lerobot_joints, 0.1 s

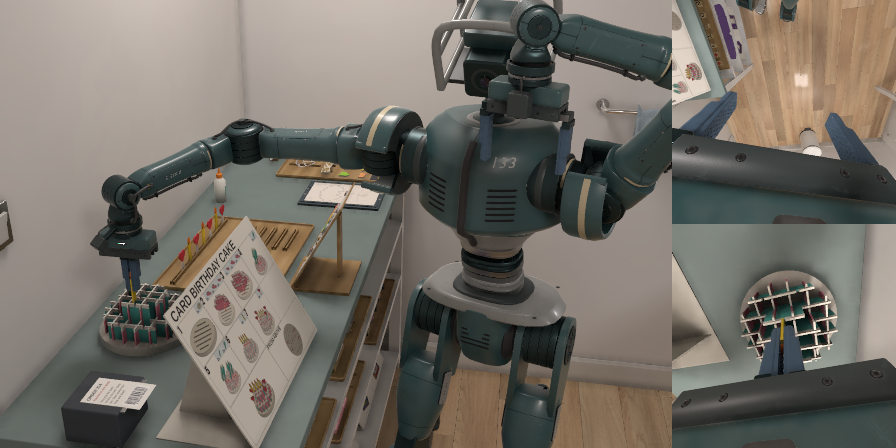R joints 76 80 -83 65 -89 83 -35, 404 -627 141, -1 0 -100, 35 -94 0, 3. L joints 159 35 -113 96 -34 106 -123, 314 161 540, 0 0 -100, 0 100 0, 110. Torso joints 479. Base. Camera 1517 575 1001, -77 -48 -42, -53 85 -1
{"right_j1.pos": 75.9, "right_j2.pos": 79.8, "right_j3.pos": -83.3, "right_j4.pos": 65.0, "right_j5.pos": -89.3, "right_j6.pos": 82.8, "right_j7.pos": -35.4, "right_grip.pos": 2, "left_j1.pos": 159.4, "left_j2.pos": 35.3, "left_j3.pos": -113.1, "left_j4.pos": 95.8, "left_j5.pos": -33.9, "left_j6.pos": 106.1, "left_j7.pos": -122.9, "left_grip.pos": 100, "t1.pos": 479.2, "forward.pos": 0.0, "left.pos": 0.0, "turn_left.pos": 0.0}

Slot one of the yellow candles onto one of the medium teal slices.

{"right_j1.pos": 75.5, "right_j2.pos": 79.7, "right_j3.pos": -83.4, "right_j4.pos": 64.8, "right_j5.pos": -89.2, "right_j6.pos": 82.3, "right_j7.pos": -35.4, "right_grip.pos": 0, "left_j1.pos": 159.4, "left_j2.pos": 35.3, "left_j3.pos": -113.1, "left_j4.pos": 95.8, "left_j5.pos": -33.9, "left_j6.pos": 106.1, "left_j7.pos": -122.9, "left_grip.pos": 100, "t1.pos": 479.2, "forward.pos": 0.0, "left.pos": 0.0, "turn_left.pos": 0.0}
